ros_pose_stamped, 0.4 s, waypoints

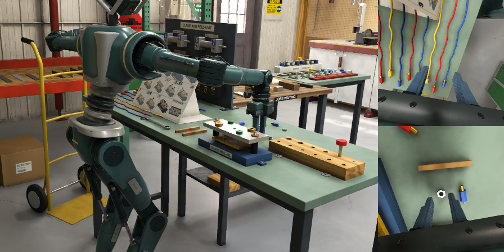R 396 -484 39, 0 -3 -100, 99 13 -1, 30. L 227 392 181, 0 0 -100, -100 0 0, 50. Base. Camera -752 -1573 506, 57 77 -28, 81 -59 3
right_pose: {position: {x: 0.3962, y: -0.4836, z: 0.0394}, orientation: {x: 0.660, y: 0.751, z: -0.013, w: 0.008}}
right_gripper: {position: 0.0300}
left_pose: {position: {x: 0.2274, y: 0.3922, z: 0.1808}, orientation: {x: 0.706, y: -0.709, z: -0.002, w: 0.001}}
left_gripper: {position: 0.0497}
base: {forward: 0.0000, left: 0.0000, turn_left: 0.000}

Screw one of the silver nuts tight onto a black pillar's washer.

right_pose: {position: {x: 0.3971, y: -0.4803, z: 0.0127}, orientation: {x: 0.660, y: 0.751, z: -0.013, w: 0.008}}
left_pose: {position: {x: 0.2274, y: 0.3920, z: 0.1806}, orientation: {x: 0.706, y: -0.709, z: -0.002, w: 0.001}}
base: {forward: 0.0000, left: -0.0001, turn_left: 0.000}
